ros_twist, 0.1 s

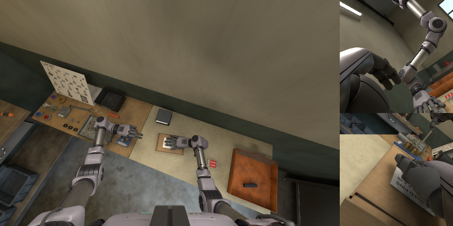R 302 -62 27, 0 24 -97, 14 96 24, 29, tips 55 104 74, 30 144 97, 5 152 103, -20 144 98, -44 122 86. L 345 212 193, -15 -80 -59, 11 58 -81, 60, tips 15 -9 124, 24 -84 125, 5 -84 125, -11 -40 66, -27 -37 60. Base. Head 0 69. Camera 216 0 965, 36 0 -93, 0 -100 0

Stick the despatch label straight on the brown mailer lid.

right_twist: {linear: {x: -0.039, y: -0.024, z: -0.007}, angular: {x: 0.00, y: 0.00, z: 0.00}}
right_gripper: {position: 0.014}
right_thumb: {thumb_x: 0.000, thumb_y: 0.000, thumb_z: 0.000}
right_index: {index_x: 0.000, index_y: 0.000, index_z: 0.000}
right_middle: {middle_x: 0.000, middle_y: -0.009, middle_z: 0.012}
right_ring: {ring_x: 0.000, ring_y: 0.009, ring_z: -0.015}
right_little: {little_x: 0.000, little_y: 0.000, little_z: 0.000}
left_twist: {linear: {x: 0.000, y: 0.000, z: 0.000}, angular: {x: 0.00, y: 0.00, z: 0.00}}
left_gripper: {position: 0.060}
left_thumb: {thumb_x: 0.000, thumb_y: 0.000, thumb_z: 0.000}
left_index: {index_x: 0.000, index_y: 0.000, index_z: 0.000}
left_middle: {middle_x: 0.000, middle_y: 0.000, middle_z: 0.000}
left_ring: {ring_x: 0.000, ring_y: 0.000, ring_z: 0.000}
left_little: {little_x: 0.000, little_y: 0.000, little_z: 0.000}
cmd_vel: {linear: {x: 0.000, y: 0.000}, angular: {z: 0.00}}
head: {pan: 0.00, tilt: 0.00}
